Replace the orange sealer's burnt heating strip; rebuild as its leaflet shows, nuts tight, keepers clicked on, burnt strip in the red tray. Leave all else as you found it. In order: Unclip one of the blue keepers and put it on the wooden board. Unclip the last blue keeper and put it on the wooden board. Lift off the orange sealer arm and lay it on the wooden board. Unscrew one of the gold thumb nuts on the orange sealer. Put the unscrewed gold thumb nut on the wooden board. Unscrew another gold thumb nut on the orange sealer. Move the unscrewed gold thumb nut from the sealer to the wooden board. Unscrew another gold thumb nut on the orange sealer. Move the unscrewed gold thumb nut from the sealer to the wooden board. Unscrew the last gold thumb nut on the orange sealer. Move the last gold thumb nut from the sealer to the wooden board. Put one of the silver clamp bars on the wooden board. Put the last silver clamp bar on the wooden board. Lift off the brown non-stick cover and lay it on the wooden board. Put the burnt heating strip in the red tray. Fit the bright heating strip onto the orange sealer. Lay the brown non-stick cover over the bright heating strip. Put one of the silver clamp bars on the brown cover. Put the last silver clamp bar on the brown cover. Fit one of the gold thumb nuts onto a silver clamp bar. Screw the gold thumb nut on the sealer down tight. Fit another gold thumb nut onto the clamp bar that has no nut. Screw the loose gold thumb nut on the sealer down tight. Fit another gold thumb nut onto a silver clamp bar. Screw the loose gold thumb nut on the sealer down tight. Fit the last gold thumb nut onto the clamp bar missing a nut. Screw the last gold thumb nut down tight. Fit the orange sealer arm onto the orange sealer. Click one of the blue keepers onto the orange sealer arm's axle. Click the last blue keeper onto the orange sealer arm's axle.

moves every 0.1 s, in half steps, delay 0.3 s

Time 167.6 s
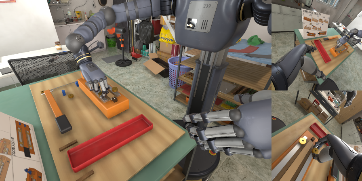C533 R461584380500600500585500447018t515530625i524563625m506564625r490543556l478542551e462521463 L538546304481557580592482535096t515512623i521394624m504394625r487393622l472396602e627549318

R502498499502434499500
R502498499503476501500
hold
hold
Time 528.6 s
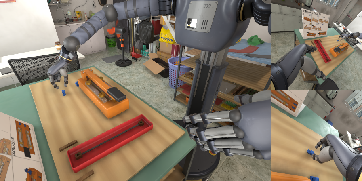C533 R400594413500600500413500450012t515527625i515566626m506543575r490540566l479539560e462518490 L538546304481557580592482535096t515512623i521394624m504394625r487393622l472396602e627548318

R500526500
R501524502
R501518502
R500510500
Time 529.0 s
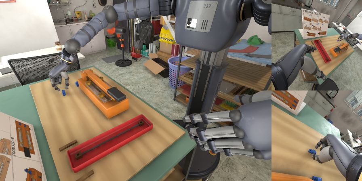C533 R401599413501600500413500451012t515527625i515566626m506543575r490540566l479539560e462520489 L538546304481557580592482535096t515512623i521394624m504394625r487393622l472396602e627548318

hold
hold
hold
Rt500507500i500494500
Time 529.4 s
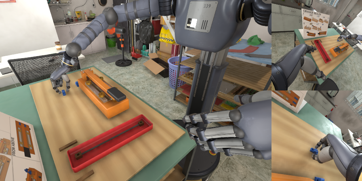C533 R401601413500600500413500451012t515527625i515566626m506543575r490540566l479539560e462522488 L538546304481557580592482535096t515512623i521394624m504394625r487393622l472396602e627548318

hold
Rt500507500i500493500
Rt500506500i501493500
Rt500502499i500497499
Rt501506498i501494498m500500499r500500499l500500499
Rt502511496i502490496m500500497r500500497l500500497
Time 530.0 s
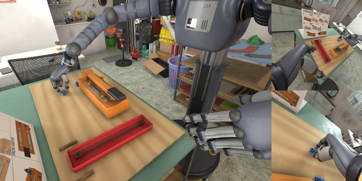C533 R401601413500600500413500451003t515534625i515561626m506543575r490540566l479539560e462522488 L538546304481557580592482535096t515512623i521394624m504394625r487393622l472396602e627548318

Rt502514495i502488495l501500497
R500498500m500500497r500500497
R500492500t501513496i502487496m500500497r500500497l501501497
R500482500m500500497r500500497
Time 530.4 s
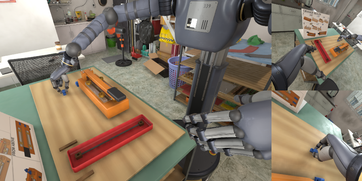C533 R401601413500600500413500451001t515535625i516559626m506543573r490540564l479539558e462522488 L538546304481557580592482535096t515512623i521394624m504394625r487393622l472396602e627548318

R500472500m500500497r500500497l500500498e498480505
R500470500m500500497r500500497l500500498
R501478502
R501488502m500500497r500501498l500501498
